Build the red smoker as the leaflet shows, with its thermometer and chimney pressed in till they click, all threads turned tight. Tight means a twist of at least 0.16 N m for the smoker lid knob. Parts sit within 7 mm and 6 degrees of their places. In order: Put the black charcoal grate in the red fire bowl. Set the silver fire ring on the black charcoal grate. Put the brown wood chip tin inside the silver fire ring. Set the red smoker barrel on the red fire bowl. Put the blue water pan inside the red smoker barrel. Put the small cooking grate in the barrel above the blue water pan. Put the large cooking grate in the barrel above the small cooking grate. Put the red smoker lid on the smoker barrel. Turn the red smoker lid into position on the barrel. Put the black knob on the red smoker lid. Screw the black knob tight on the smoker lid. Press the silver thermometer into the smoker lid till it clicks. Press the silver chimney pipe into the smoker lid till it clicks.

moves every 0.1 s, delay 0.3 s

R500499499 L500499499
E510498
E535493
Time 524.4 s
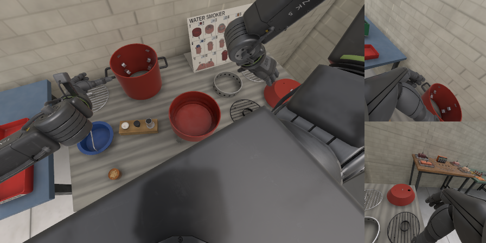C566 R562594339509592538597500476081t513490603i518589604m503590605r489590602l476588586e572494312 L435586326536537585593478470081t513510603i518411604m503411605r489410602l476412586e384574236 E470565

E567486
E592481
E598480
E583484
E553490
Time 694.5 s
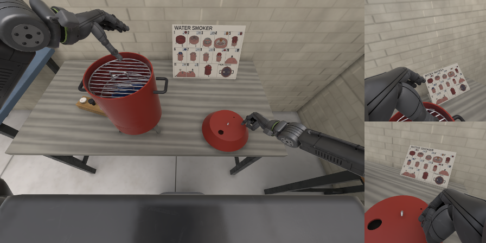C560 R572647335445583512503487599000t517537567i515540604m505537563r491534556l481533550e624573252 L460558349555581521493529405081t513511603i517415605m503410605r489410602l476412586e384570277 E500559

R540511507492498511500 L546499492494499496500e521493530
R541517508491498512500e487501532 L560500491492499495500e526484537
R532520506492498509500e487511525 L568501490491499494500e530477540
R517518502 L570505489490499493500e531474538
L569509488490499493500e537477537
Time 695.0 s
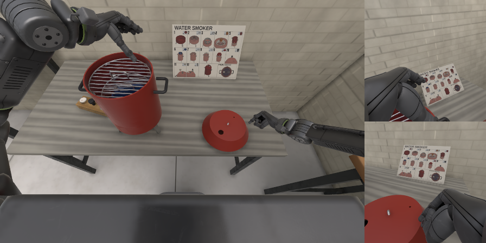C560 R583649338437577508504493600000t517537567i515540604m505537563r491534556l481533550e624563263 L471558347558580517495524403081t513511603i517415605m503410605r489410602l476412586e390570284 E500559

R501503498 L565518488491499494500e541489533
L562527489492499494500e541499528
L555539491493499495500e538509521
L548549492493499495500e534519514
L537558494495499496500
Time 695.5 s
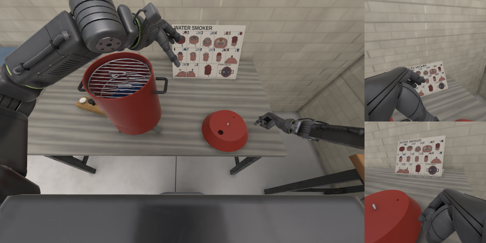C560 R591655339430572501502500600000t517537567i515540604m505537563r491534556l481533550e620566269 L500562343564576507498511401081t513511603i517414605m503410605r489410602l476412586e403561300 E500559

L527564494496499497500
L517569496
L509571496
L503572498499500499500
L500572498
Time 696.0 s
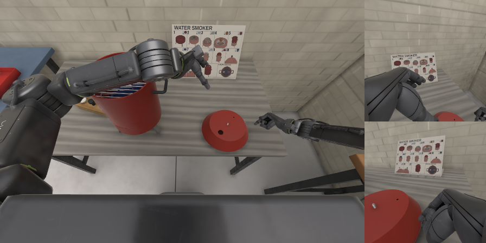C560 R591655338431572501502500600000t517537567i515540604m505537563r491534556l481533550e620566269 L520585340569573501500501400081t513511603i517414605m503410605r489410602l476412586e417574304 E500559

L499572498
L499572498e504534479
L499571498e506531479
L499571499e509529480
L499570499e511529480
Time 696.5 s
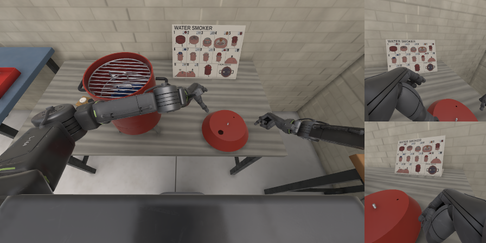C560 R591655339431572501502500600000t517537567i515540604m505537563r491534556l481533550e620566269 L522612339570572500500500400081t513511603i517414605m503410605r489410602l476412586e418588298 E500559

L498568499e514528480
L498558498e514523483
L498544499e512517487
L499527499
L499513499
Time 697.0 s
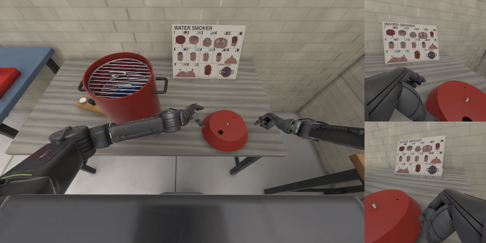C560 R591655339431572501502500600000t517537567i515540604m505537563r491534556l481533550e620566269 L523642339570572500500500400081t513511603i517414605m503410605r489410602l476412586e422601289 E500559

L499505499
hold
hold
hold
hold
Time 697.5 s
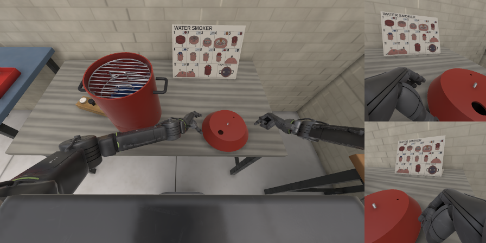C560 R591655339431572501502500600000t517537567i515540604m505537563r491534556l481533550e620566269 L522655339570572500500500400081t513511603i517413605m503410605r489410602l476412586e425606285 E500559

hold
R498499499 L498499500
L498499501
R498498499
L499499500
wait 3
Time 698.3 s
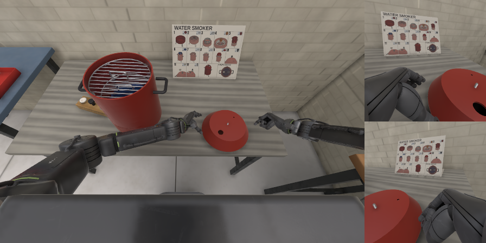C560 R591655339431572501502500600000t517537567i515540604m505537563r491534556l481533550e620566269 L522655340569572500500500400081t513511603i517413605m503410605r489410602l476412586e425605285 E500559

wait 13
Lm500503500
Li498498499m500520498r500511501l500503502
Li497498499m501543484r500536495l502520506
Li496498499m502544467r502553472l505547495
Lm502529465r503542458l506551471
Lm501511477r502518464l504530460
Ll501508472
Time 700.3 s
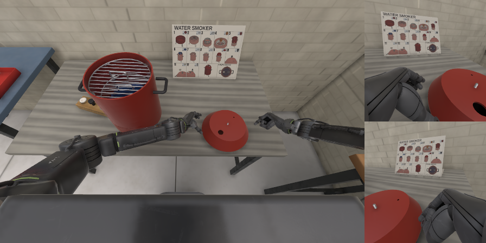C560 R591655339431572501502500600000t517537567i515540604m505537563r491534556l481533550e620566269 L522655340569572500500500400075t513511603i516413605m503434602r489426603l477419589e425605285 E500559

Lm500502494l500500490
Lm500500496r500500496l500500496
Rt500500503i499505501 Lr500500498l501500498
Rt499497519i497518504 Lr500500498
Rt497480534i497535503 Ll500499499
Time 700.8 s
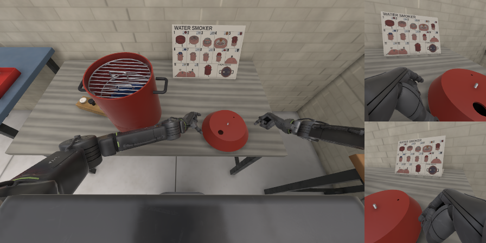C560 R591655339431572501502500600000t517537567i515540604m505537563r491534556l481533550e620566269 L522655340569572500500500400061t513511603i513411604m505463565r492467559l482468553e425605285 E500559

Rt496460531i499541498
Rt497457517i501531496l501500500
hold
Rt499487498
hold
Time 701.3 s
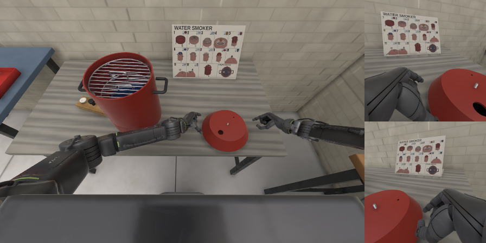C560 R591655339431572501502500600035t514510604i512579607m505537563r491534556l481533550e620566269 L522655340569572500500500400061t513511603i513411604m505463563r492467556l482467550e425605285 E500559

Rt500499500i499500500 Lt500499501i500502501
R499506500 L499506498i500501500
R499515500500499500500 L499515498
R499524500 L499524498
R499529499 L499529498
